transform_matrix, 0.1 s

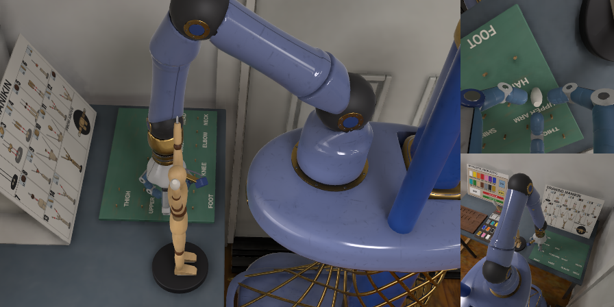R 405 -32 39, 1 6 -100, 85 52 4, 30, tips 0 -22 132, 20 11 133, -20 11 132. Base. Camera 315 808 1160, -4 -66 -75, -100 1 5
matrix: -0.526 0.850 0.012 0.405 0.849 0.525 0.055 -0.032 0.040 0.040 -0.998 0.039; gripper: 0.030; thumb: 0.000 -0.022 0.132; index: 0.020 0.011 0.133; middle: -0.020 0.011 0.132
base: 0.000 0.000 0.000

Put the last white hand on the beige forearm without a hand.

matrix: -0.525 0.851 0.014 0.405 0.850 0.524 0.056 -0.032 0.040 0.042 -0.998 0.022; gripper: 0.021; thumb: 0.000 -0.018 0.132; index: 0.015 0.009 0.132; middle: -0.017 0.010 0.132
